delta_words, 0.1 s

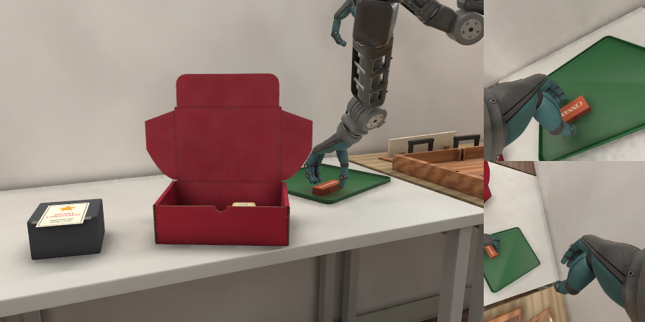R 344 -66 1405, 24 97 -9, -90 26 34, 40, tips 15 19 124, 21 74 125, 4 75 125, -12 75 122. L 231 311 1122, 0 100 0, 74 0 -68, 58, tips 15 -10 124, 21 -83 125, 4 -83 126, -13 -83 121. Base. Camera 1145, 0 22 97, 100 1 0

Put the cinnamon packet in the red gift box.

R right 0 open 1t499499500i500500500m500500500r500500500 L down 11 close 1t500500500i500500500m500499500r500500500 B500500500
